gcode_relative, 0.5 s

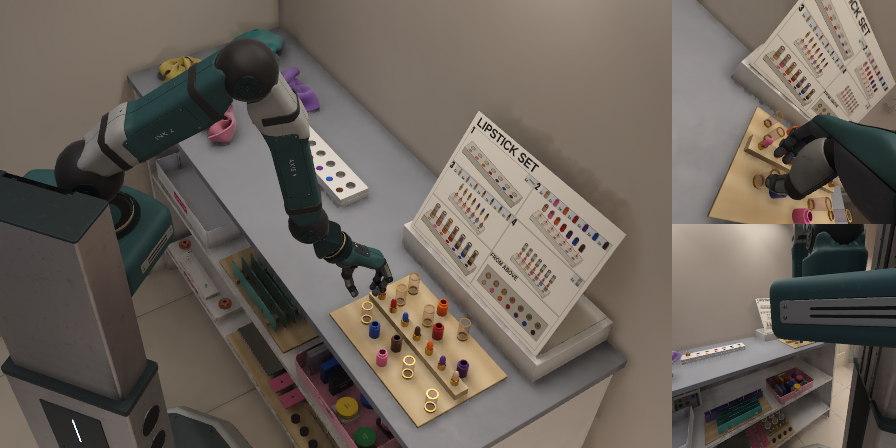R 273 -435 88, -10 -7 -99, 56 -83 0, 26, tips 15 26 124, 24 67 125, 6 67 125. Base. Camera -798 -753 1401, 66 24 -71, 35 -94 1

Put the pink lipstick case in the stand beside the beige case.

G91 G1 X-84.5 Y-60.8 Z-1.2 A-1.4 B1.9 C-8.2 S25.8
